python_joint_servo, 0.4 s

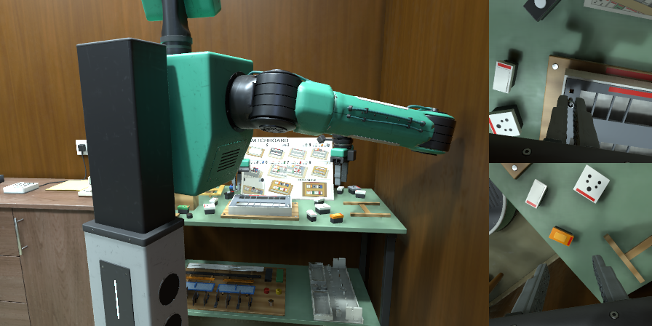R joints 71 52 -76 101 79 -91 -34, 589 -295 157, -1 0 -100, 99 -14 -1, 52. L joints 82 33 -102 97 81 -76 86, 576 134 85, -1 1 -100, 33 -94 -1, 8. Torso joints 668. Base. Camera -608 -531 459, 87 46 -20, 46 -89 -2
right.servo_j([1.241, 0.906, -1.333, 1.755, 1.372, -1.584, -0.602])
right.gripper.move(0.052)
left.servo_j([1.425, 0.577, -1.772, 1.700, 1.410, -1.320, 1.494])
left.gripper.move(0.008)
torso.move(0.668)
base.move(0.000, 0.000, 0.000)

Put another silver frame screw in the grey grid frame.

left.servo_j([1.415, 0.570, -1.774, 1.683, 1.398, -1.309, 1.486])
left.gripper.move(0.000)
